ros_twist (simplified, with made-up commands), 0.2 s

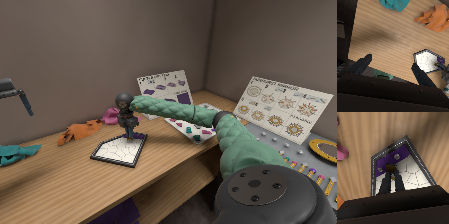R 708 -398 43, 0 1 -100, -99 -16 0, 11. L 788 -9 295, 0 0 -100, 0 -100 0, 110. Base. Camera 124 -71 551, 59 -64 -49, -74 -68 1

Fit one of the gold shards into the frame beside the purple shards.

right_twist: {linear: {x: 0.001, y: 0.002, z: -0.039}, angular: {x: 0.00, y: 0.00, z: 0.00}}
right_gripper: {position: 0.000}
left_twist: {linear: {x: 0.000, y: 0.000, z: 0.000}, angular: {x: 0.00, y: 0.00, z: 0.00}}
left_gripper: {position: 0.110}
cmd_vel: {linear: {x: 0.000, y: 0.000}, angular: {z: 0.00}}
